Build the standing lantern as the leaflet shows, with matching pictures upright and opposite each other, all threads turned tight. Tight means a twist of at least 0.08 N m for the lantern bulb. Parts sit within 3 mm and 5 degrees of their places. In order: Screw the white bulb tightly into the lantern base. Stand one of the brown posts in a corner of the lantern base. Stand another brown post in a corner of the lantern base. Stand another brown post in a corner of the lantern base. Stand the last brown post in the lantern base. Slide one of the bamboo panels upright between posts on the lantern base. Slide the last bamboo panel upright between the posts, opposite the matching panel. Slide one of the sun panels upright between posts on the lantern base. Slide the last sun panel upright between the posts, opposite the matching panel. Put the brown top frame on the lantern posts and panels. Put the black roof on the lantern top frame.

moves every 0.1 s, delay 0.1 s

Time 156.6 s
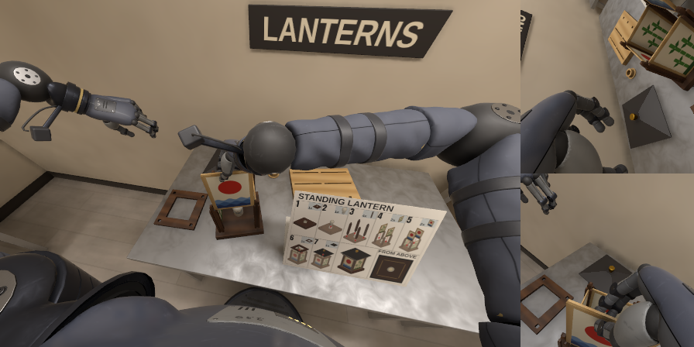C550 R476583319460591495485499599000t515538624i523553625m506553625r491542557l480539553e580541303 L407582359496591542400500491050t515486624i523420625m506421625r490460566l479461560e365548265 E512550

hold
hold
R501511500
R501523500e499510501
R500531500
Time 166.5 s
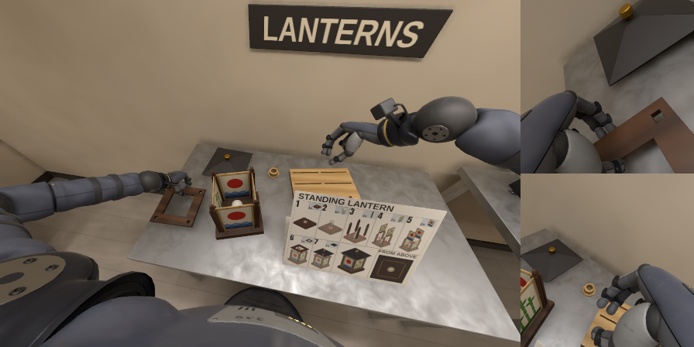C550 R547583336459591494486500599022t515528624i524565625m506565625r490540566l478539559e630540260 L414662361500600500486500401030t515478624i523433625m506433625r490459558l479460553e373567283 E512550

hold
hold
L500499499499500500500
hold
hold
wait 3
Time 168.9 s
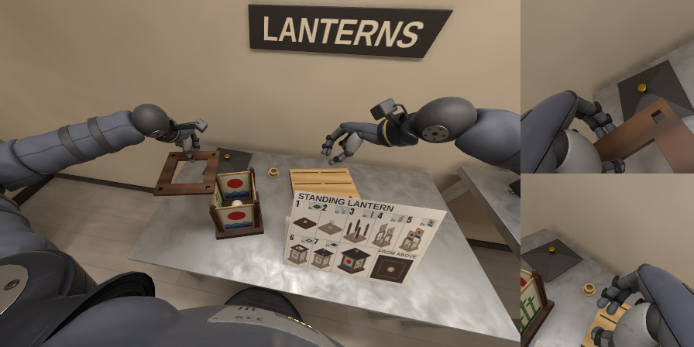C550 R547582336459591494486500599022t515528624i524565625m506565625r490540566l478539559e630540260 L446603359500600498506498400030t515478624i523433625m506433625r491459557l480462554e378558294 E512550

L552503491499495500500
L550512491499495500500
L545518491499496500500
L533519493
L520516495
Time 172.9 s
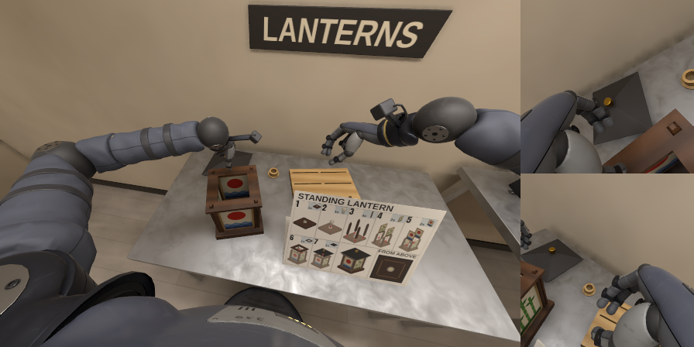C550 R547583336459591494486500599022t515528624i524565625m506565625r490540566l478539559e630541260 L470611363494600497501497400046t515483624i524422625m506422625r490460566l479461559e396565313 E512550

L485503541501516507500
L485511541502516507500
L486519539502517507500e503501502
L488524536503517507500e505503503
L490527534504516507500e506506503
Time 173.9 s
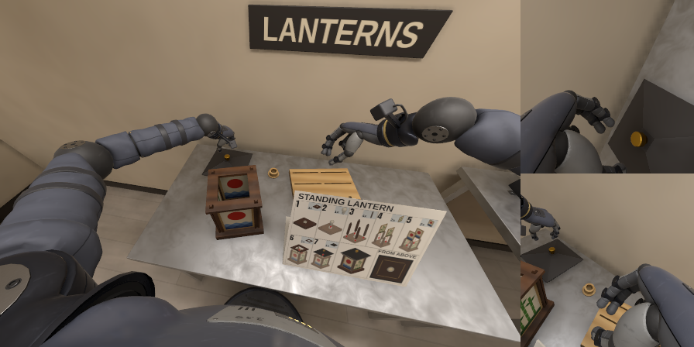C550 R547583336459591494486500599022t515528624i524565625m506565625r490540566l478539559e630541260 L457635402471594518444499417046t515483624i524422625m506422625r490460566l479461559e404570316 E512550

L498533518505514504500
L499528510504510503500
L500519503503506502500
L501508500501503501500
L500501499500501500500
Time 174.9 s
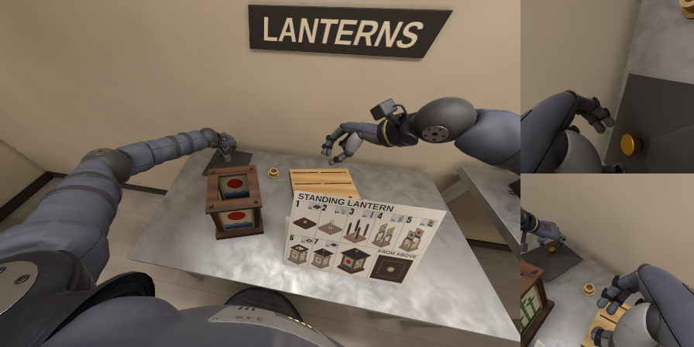C550 R547583336459591494486500599022t515528624i524565625m506565625r490540566l478539559e630541260 L456649408470591528431500428046t515483624i524422625m506422625r490460566l479461559e410577317 E512550

L501521501
L501515500
L500507500
hold
hold
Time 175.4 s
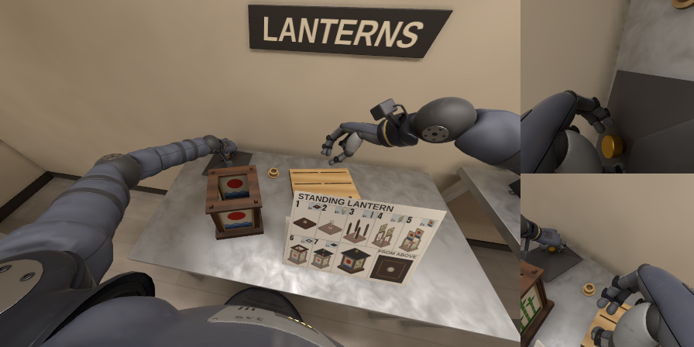C550 R547583336459591494486500599022t515528624i524565625m506565625r490540566l478539559e630541260 L457656408470591528431500428046t515483624i524422625m506422625r490460566l479461559e413580317 E512550

L500501499t500495500i500504500m500504500
L500502500t500494500i500505500
Lm500505500
Lt500495500i500504500m500504500
Lt500496500i500504500m500504500
Lt500496500i500504500m500504500
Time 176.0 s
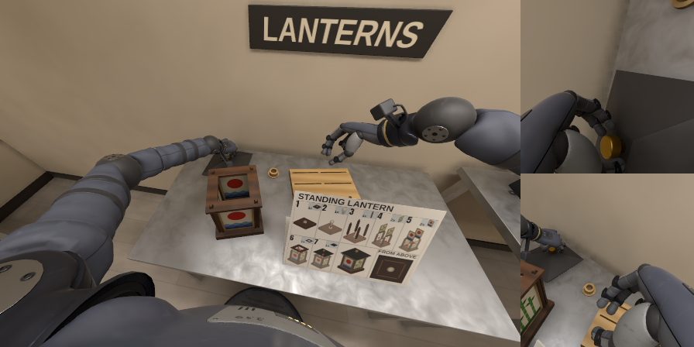C550 R547583336459591494486500599022t515528624i524565625m506565625r490540566l478539559e630541260 L457657408470591528431500428033t515477624i524428625m506429625r490460566l479461559e413580317 E512550

Lt500501500i500504500m500504500
Lt500501500i500504500m500504500
Li500504500m500504500
Li500504500m500504500
Li500504500m500504500
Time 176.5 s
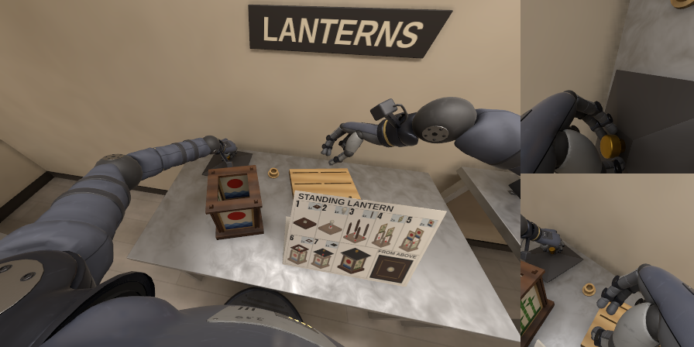C550 R547583336459591494486500599022t515528624i524565625m506565625r490540566l478539559e630541260 L457657408470591528431500428027t515477625i524435625m506435625r490460566l479461559e413580317 E512550

Li500504500m500504500
Li499500500m500504500
L500498500i500499500m500505500
L500490499t501493499i500503499m500501499e495492501
L499481499t501483496i499508498m500505497r500499498l500500498
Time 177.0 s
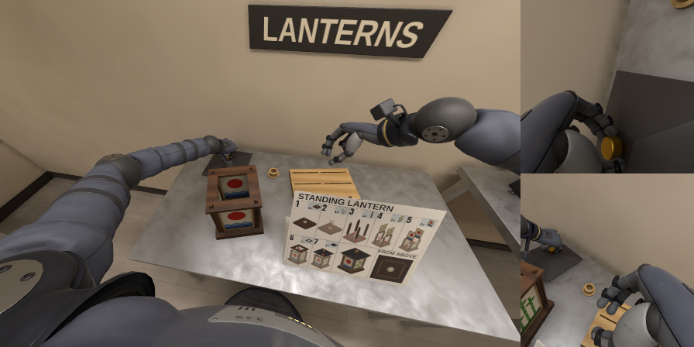C550 R547583336459591494486500599022t515528624i524565625m506565625r490540566l478539559e630541260 L457655408470591528431500428023t515476625i524437625m506440626r490460566l479461559e412579317 E512550

L500476500t501481496i499509498m500506497r500500497
L500478500t501489497i499507498m500504498r500500497l501500497
L500487500t501496499i500504499m500503499r500500497l501499497
Lt500497500i500503500m500503500r500500497
Lt499505503i501499502m500500503r500500504l500500504
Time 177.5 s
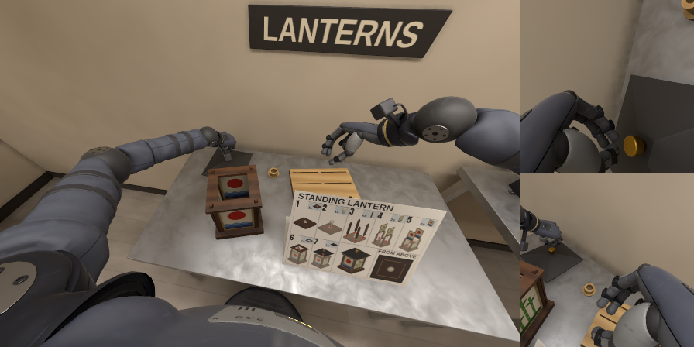C550 R547583336459591494486500599022t515528624i524565625m506565625r490540566l478539559e630541260 L457646408470591528431500428000t516460621i523447623m506447622r490460561l479460555e409575318 E512550

L500500500t499504503i501499502m500500503
Lt499502503i500501502m500502502
Lt500498501i500504500m500504500l500500501
Lt500497500m500503500l500501496
hold
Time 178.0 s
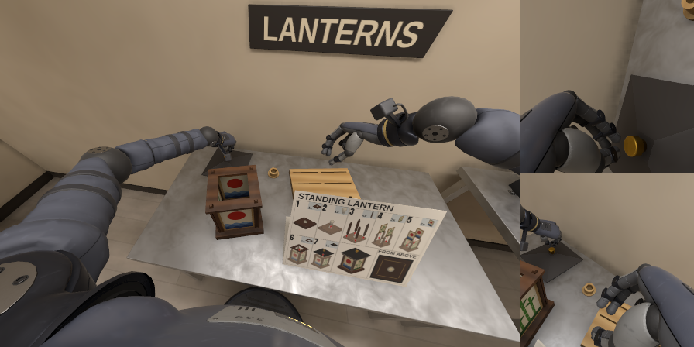C550 R547583336459591494486500599022t515528624i524565625m506565625r490540566l478539559e630540260 L457646408470591528431500428000t515462625i524449625m506449625r490460566l479461559e409575318 E512550

Li500501500l500501496
hold
hold
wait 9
Lt500505500i500491500m500491500l500500503
Lt500513500i500482501m500483500
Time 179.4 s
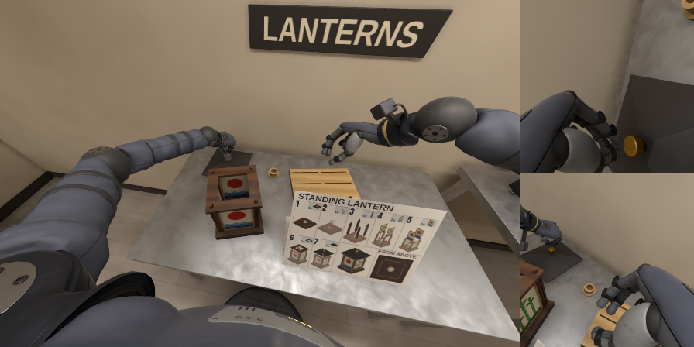C550 R547583336459591494486500599022t515528624i524565625m506565625r490540566l478539559e630540260 L457646408470591528431500428000t515462624i524448625m506448625r490460566l479462556e409575317 E512550

Lt500521500i500475501m500478500
Lt500518500i500482500m500482500
Lm500489500l501499501
Lt500504500i500497499
Ll500499501
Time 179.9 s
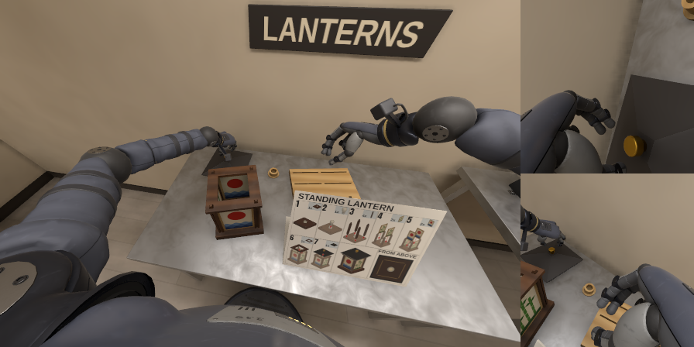C550 R547583336459591494486500599022t515528624i524565625m506565625r490540566l478539559e630540260 L457646408470591528431500428046t515484624i524423625m506423625r490460566l479461559e409575317 E512550

hold
L501500500l500500501
hold
L501499501
hold
hold
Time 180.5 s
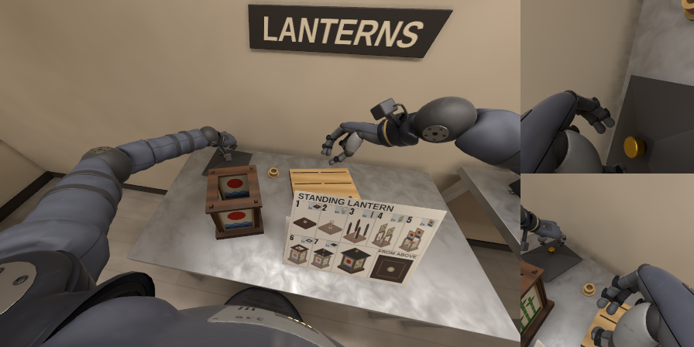C550 R547583336459591494486500599022t515528624i524565625m506565625r490540566l478539559e630540260 L457646409470591528431500428046t515484625i524423625m506423625r490460566l479461560e409575318 E512550

hold
L499509498
L498519497
L499523498
L500520500
L500512500
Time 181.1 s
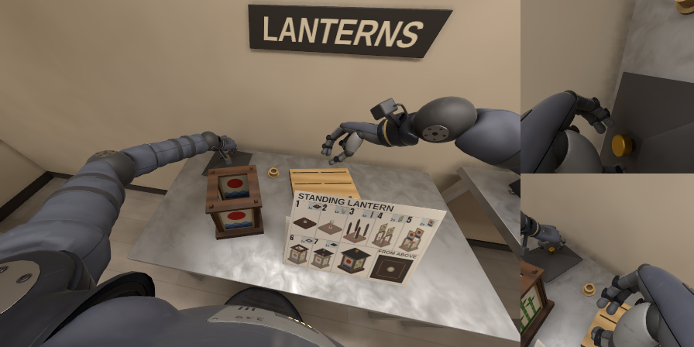C550 R547583336459591494486500599022t515528624i524565625m506565625r490540566l478539559e630540260 L457654408471591528431500428046t515484625i524423625m506423625r490460566l479461560e412579317 E512550

hold
hold
L500501499t500495500i500504500m500505500
L500502500i500505500
Lt500495500i500505500m500505500
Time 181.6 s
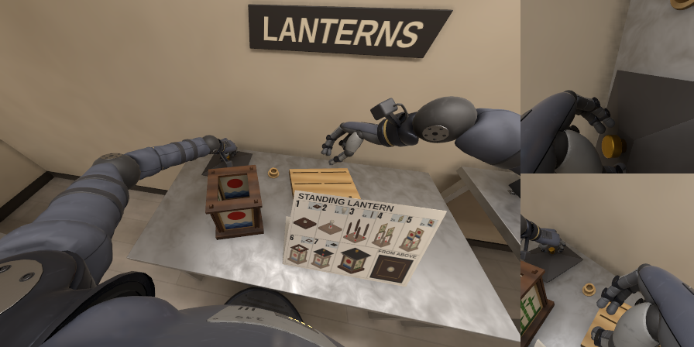C550 R547583336459591494486500599022t515528624i524565625m506565625r490540566l478539559e630540260 L457656408470591528431500428041t515481625i524425625m506425625r490460566l479461560e412580317 E512550

Lt500495500i500505500m500505500
Lt500496500i500504500m500505500
Lt500495500i500504500m500505500
Lt500495500i500504500m500505500
Lt500500499i500504500m500505500
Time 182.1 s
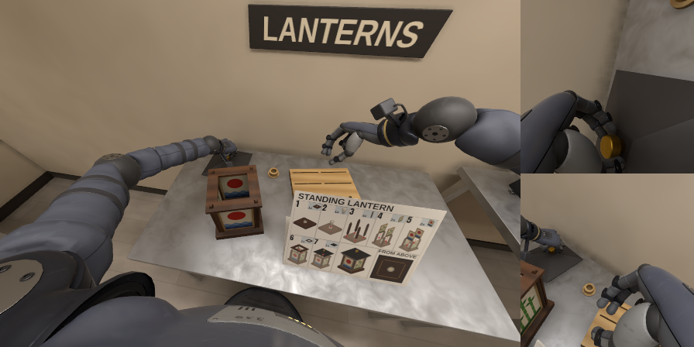C550 R547583336459591494486500599022t515528624i524565625m506565625r490540566l478539559e630540260 L457656408470591528431500428028t515475625i524432625m506433625r490460566l479461560e412580317 E512550

Lt500501500i500504500m500505500
Li500505500m500506500
Li500505500m500500499
Li500505500
Lt501487498i499504499m500506498r500500499l500500499
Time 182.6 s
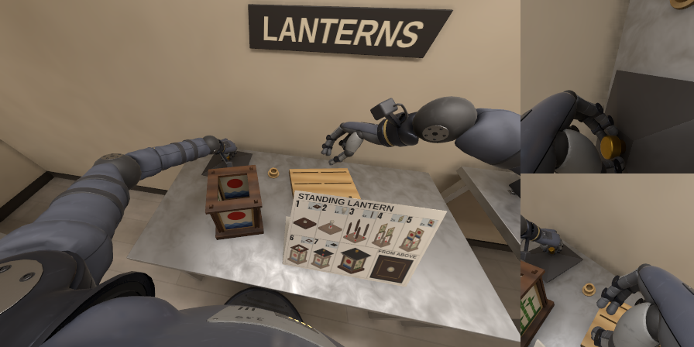C550 R547583336459591494486500599022t515528624i524565625m506565625r490540566l478539559e630540260 L457656408470591528431500428024t515477625i524438626m506438625r490460566l479461560e412580317 E512550

L499499500t502479494i498507497m499511497r500500497l500500497
L500490500t501484496i499505498m499507498l501500497
L500480500t501483495i499507497m499508497r500500497
L500475500t501482495i498509497m500509496r500500497l501499497
L500477499t501479493i498511496m500511495
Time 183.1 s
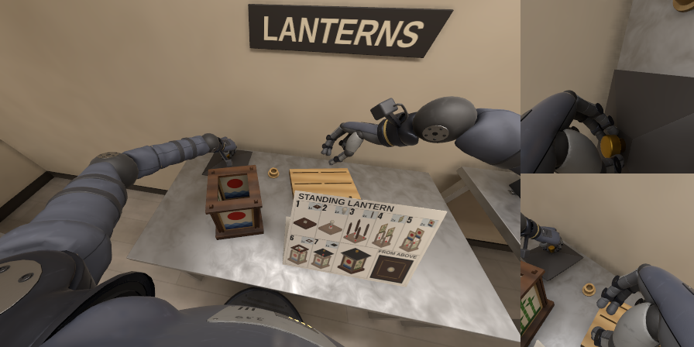C550 R547583336459591494486500599022t515528624i524565625m506565625r490540566l478539559e630540259 L456651408470591528431500428020t516473624i524437625m506439625r491460563l479461556e410577317 E512550

L501485499t501476492i498512496m500512495r500500497l500500498
Lt501474491i498514495m500513494r500500497l500500498
Lt501473490l500500498
Lr499499498l500499498
Lm499514493l501501501
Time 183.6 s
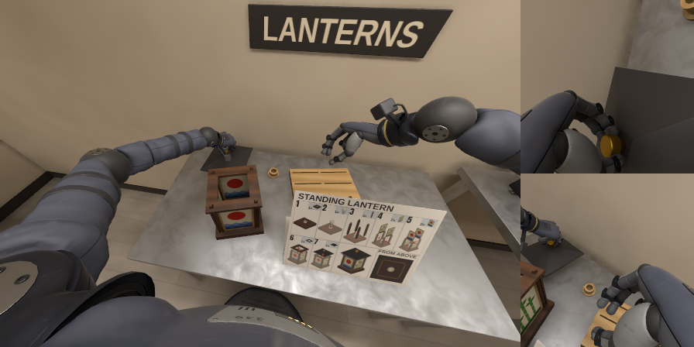C550 R547583336459591494486500599022t515528624i524565625m506565625r490540566l478539559e630540260 L456646408470591528431500428019t516473624i525438625m507439625r491460559l479460553e409575317 E512550

hold
Lr500500499
Lm499512494l501501501
hold
hold
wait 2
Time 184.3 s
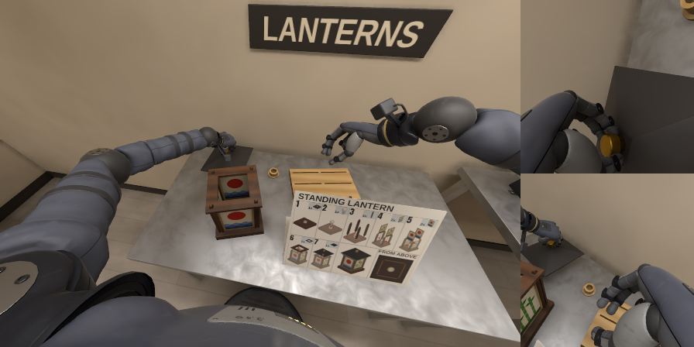C550 R547583336459591494486500599022t515528624i524565625m506565625r490540566l478539559e630540260 L457646408470591528431500428018t516472624i524439625m506439625r490460558l480462554e409575317 E512550

Ll500500501
hold
hold
L500486500
L500472499500501500500
L501459497501506500500i498508497e486478499
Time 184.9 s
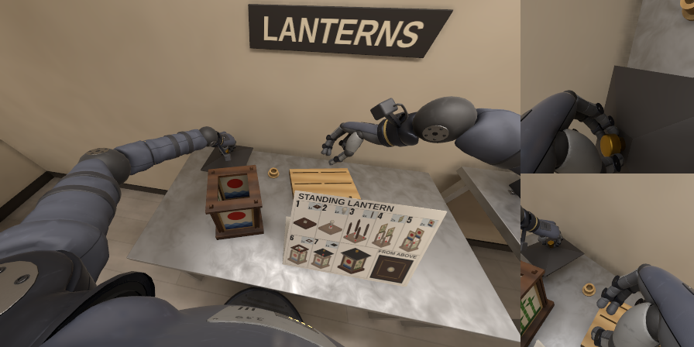C550 R547583336459591494486500599022t515528624i524565625m506565625r490540566l478539559e630540260 L456643408470591528430500428018t516472624i524439625m506439625r490460558l479462554e407573317 E512550

L501452494500511500500e483473498
L501448492500515500500
L502448489500516501500
L503449484500516501500
L506451479500517501500
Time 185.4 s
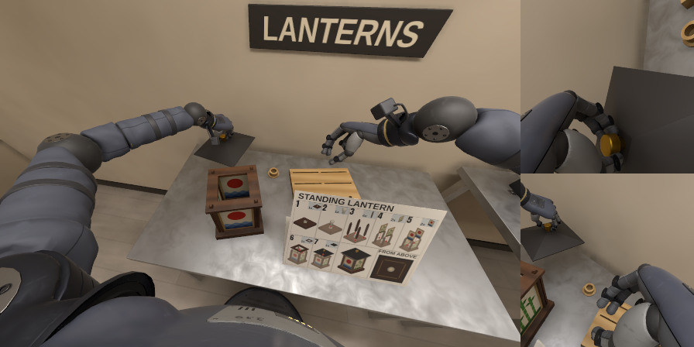C550 R547583336459591494486500599022t515528624i524565625m506565625r490540566l478539559e630540260 L458617404477591535416499446018t516472624i524437625m506439625r490460558l479462554e397560314 E512550

L509455472500517501500
L512460466500517501500
L515469460500517501500e485488488
L518477455500517500500e486491488
L519486452500517500500e488494489
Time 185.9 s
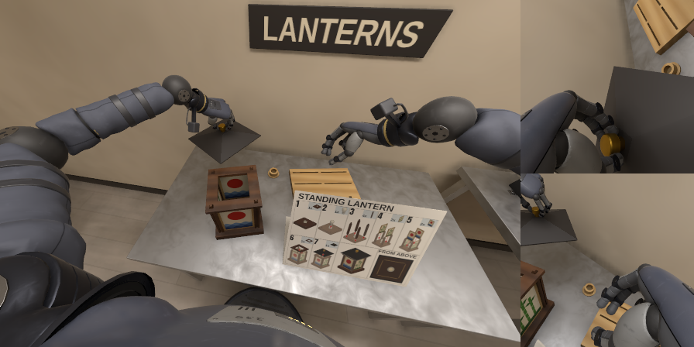C550 R547583336459591494486500599022t515528624i524565625m506565625r490540566l478539559e630541260 L464597387487590542403498475018t516472624i524437625m506439625r490460558l479462554e389554307 E512550

L519492451500517501500e488496489
L518495450500516501500
L516497448500516501500
L513497447500517500500
L509499447500517500500
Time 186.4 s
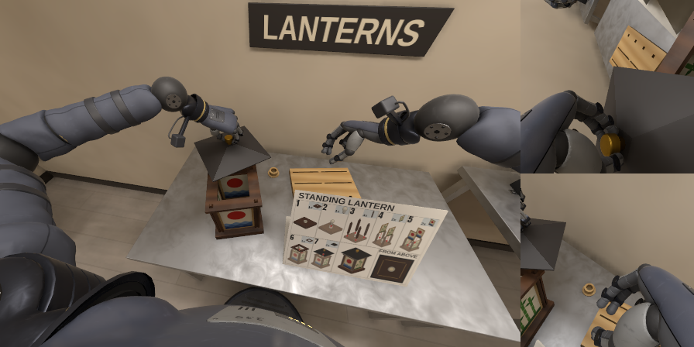C550 R547582336459591494486500599022t515528624i524565625m506565625r490540566l478539559e630540260 L474592360500589545400496506018t516472624i524437625m506439625r490460558l479462554e382552300 E512550

L505503448500516500500
L502507452500515500500
L499513466500513500500
L499516482500509501500e495502493
L499511493499505500500e498499497
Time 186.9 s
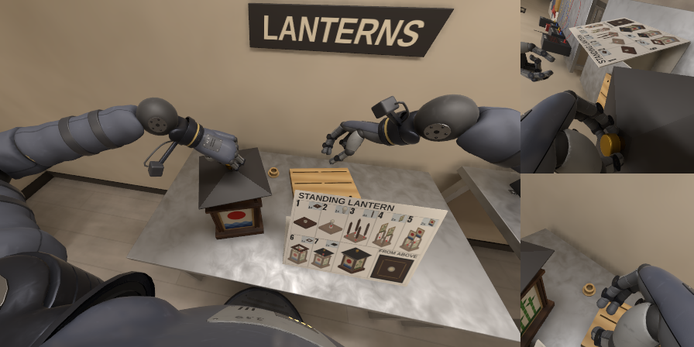C550 R547582336459591494486500599022t515528624i524565625m506565625r490540566l478539559e630540260 L476595338511589545405496531018t516472624i524437625m506439625r490460558l479462554e377553294 E512550

L500504498
hold
hold
L500500499500500501500
L500502499500501502500
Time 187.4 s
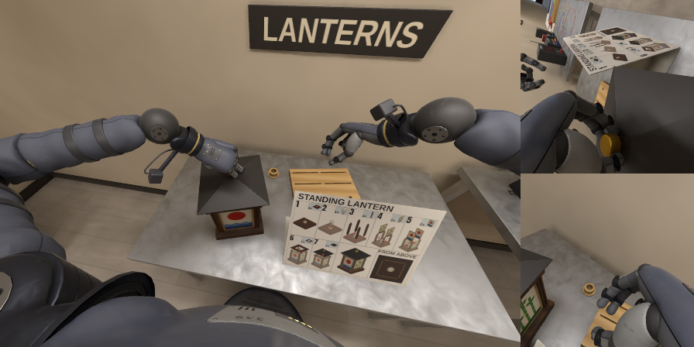C550 R547583336459591494486500599022t515528624i524565625m506565625r490540566l478539559e630541260 L476599336512589544407496535018t516472624i524437625m506439625r490460558l479462554e377554293 E512550

L500505500
L500507500
L500508500
L500507499
hold
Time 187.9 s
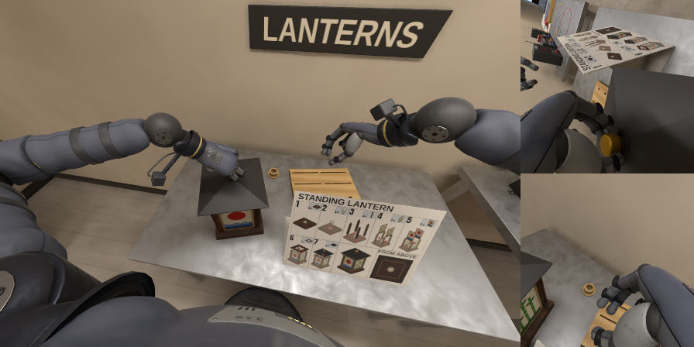C550 R547583336459591494486500599022t515528624i524565625m506565625r490540566l478539559e630541260 L476603336512589543407495536019t516472624i524437625m506439625r490460558l479462554e377555294 E512550

hold
L500500500
hold
L500501500t500480494i499507498m500510496
Lt500493499i500502500m500503499
Lt500501500i500499500m500499500
Lt500502500i500497500m500498500
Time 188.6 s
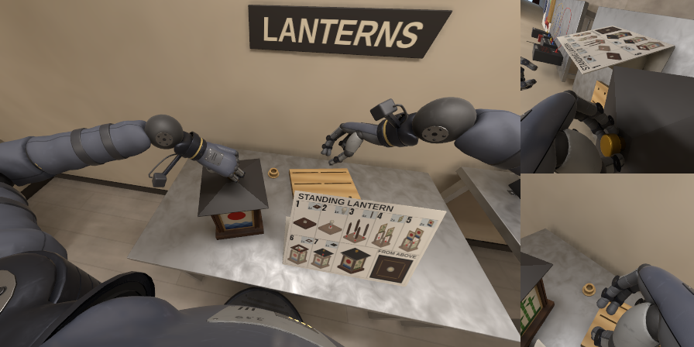C550 R547583336459591494486500599022t515528624i524565625m506565625r490540566l478539559e630541260 L476603336512589544407495536021t516473625i524437625m506438625r490460558l479462554e377555294 E512550

Lt500502499i500496500m500497500
Lt500503500i500495501m500497500
Li500495501m500497500
Lt500501500i500495501
Li501495501
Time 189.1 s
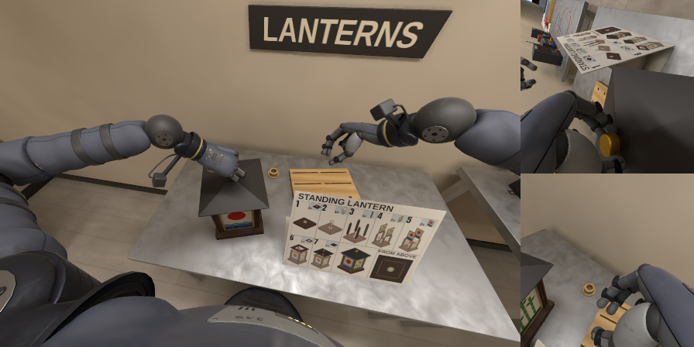C550 R547583336459591494486500599022t515528624i524565625m506565625r490540566l478539559e630541260 L476603336512589543407495536028t516476624i524434625m506433625r490460558l479462554e377555294 E512550

hold
Li501495501
Li501495500
Li501494500
L500499500t500504500i501490500m500494500r500500502l500500501
L500491500t500507500i500486501m500491500r500500504l500500503
L499481499t499506500i499488500m500492500
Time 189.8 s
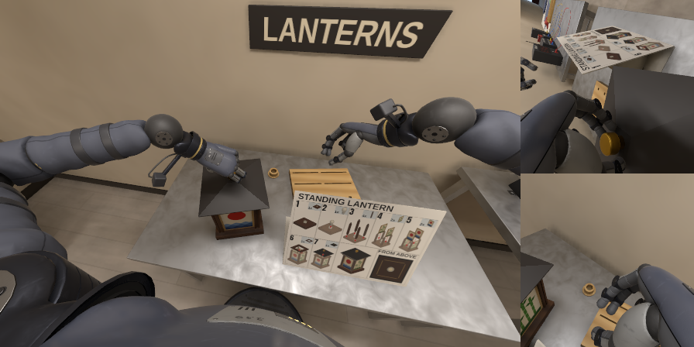C550 R547583336459591494486500599022t515528624i524565625m506565625r490540566l478539559e630541260 L476602336512589543407495536039t516479624i525423625m506428625r490460560l479462556e377555294 E512550

L494476495i499498500r500499504l500499503
L487475490i500504500r500499504l500499502
L478472484
L471467480l501500501
L466468476r500501501
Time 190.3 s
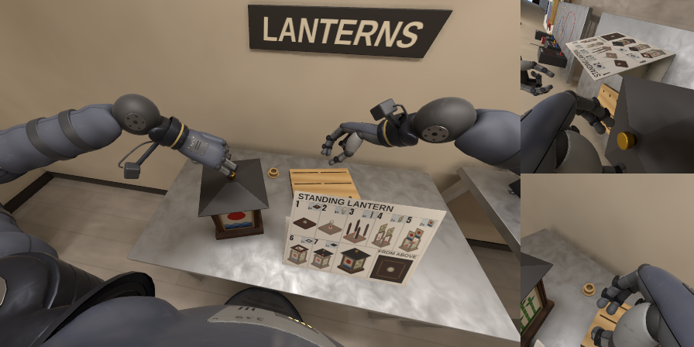C550 R547583336459591494486500599022t515528624i524565625m506565625r490540566l478539559e630541260 L467587329512589544407495536045t515483624i524423625m506424625r490459565l479461559e371551283 E512550

L463473475
L460483475r500501501
L460492476
L468502481e492501455
L479508489e497503471
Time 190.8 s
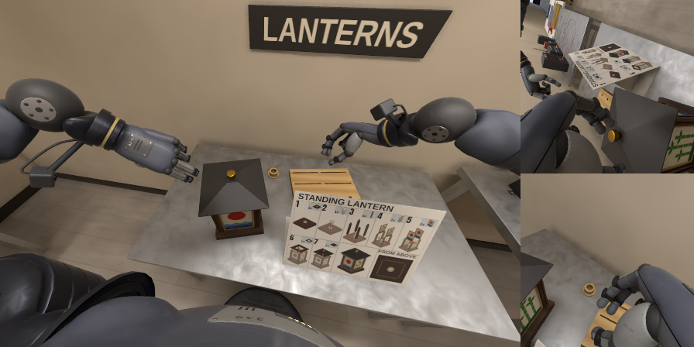C550 R547583336459591494486500599022t515528624i524565625m506565625r490540566l478539559e630541260 L447579317512589544407495536044t515483624i524423625m506424625r490460566l479461559e364549256 E512550

L490507495
hold
hold
hold
hold
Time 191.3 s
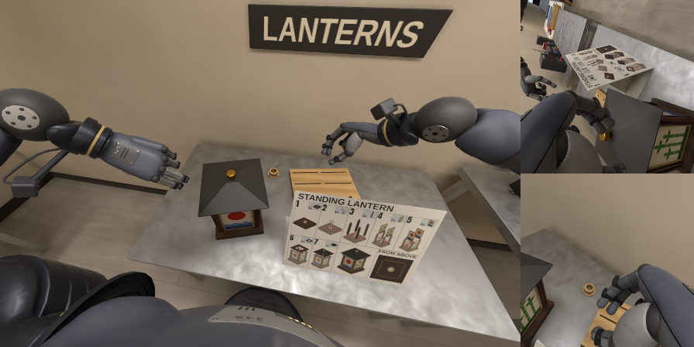C550 R547583336459591494486500599022t515528624i524565625m506565625r490540566l478539559e630540260 L445580315512589543407495536044t515483624i524423625m506424625r490460566l479461559e363549252 E512550

hold
hold
hold
hold
hold
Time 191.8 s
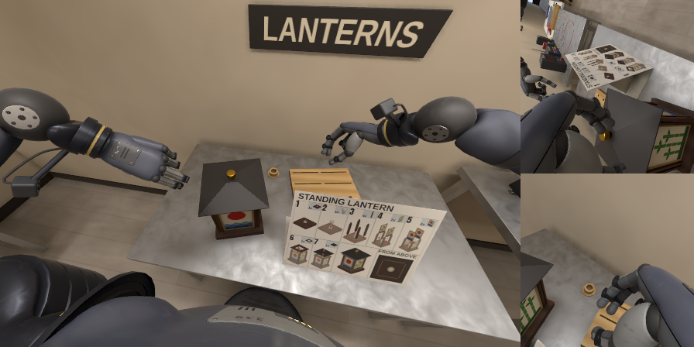C550 R547583336459591494486500599022t515528624i524565625m506565625r490540566l478539559e630540260 L445580315512589543407495536044t515483624i524423625m506424625r490460566l479461559e363549252 E512550

hold
hold
hold
hold
hold
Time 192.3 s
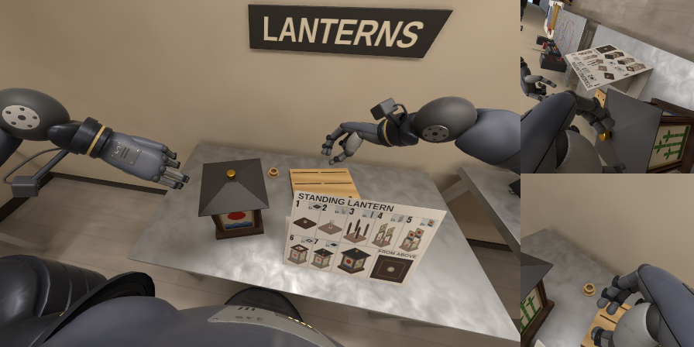C550 R547583336459591494486500599022t515528624i524565625m506565625r490540566l478539559e630540260 L445580315512589543407495536044t515483624i524423625m506424625r490460566l479461559e363549252 E512550

done
